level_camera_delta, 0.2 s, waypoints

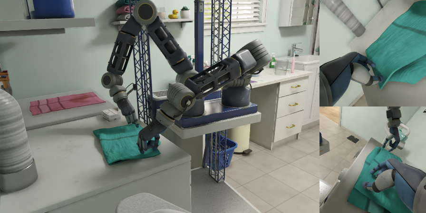R -122 398 997, 29 95 10, 31 0 -95, 18, tips 13 18 105, 12 60 105, 5 36 63, -8 34 56. L -58 401 760, -7 98 16, 92 0 39, 18, tips 13 -18 105, 13 -60 105, 5 -36 63, -9 -34 56. Camera 427, -1 31 95, 100 5 0

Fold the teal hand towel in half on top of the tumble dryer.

R500508501500500500499t500500499i500500500m500500500r500500500 L500508500500500500501t500500500i500500500m500500499r500500499
